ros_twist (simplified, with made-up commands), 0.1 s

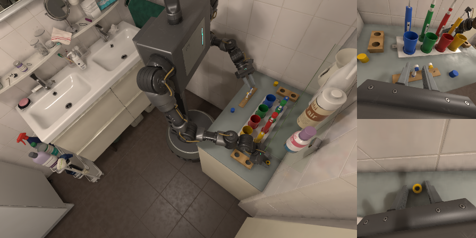R 648 -204 17, 72 2 -70, 3 -100 0, 45. L 401 215 97, 70 -47 -53, -55 -83 0, 29. Base. Camera 470 -590 1093, -34 34 -88, 87 47 -16

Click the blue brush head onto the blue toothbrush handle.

right_twist: {linear: {x: 0.000, y: 0.000, z: 0.000}, angular: {x: 0.00, y: 0.00, z: 0.00}}
right_gripper: {position: 0.045}
left_twist: {linear: {x: 0.032, y: -0.025, z: -0.158}, angular: {x: 0.18, y: 0.23, z: 0.42}}
left_gripper: {position: 0.029}
cmd_vel: {linear: {x: 0.000, y: 0.000}, angular: {z: 0.00}}
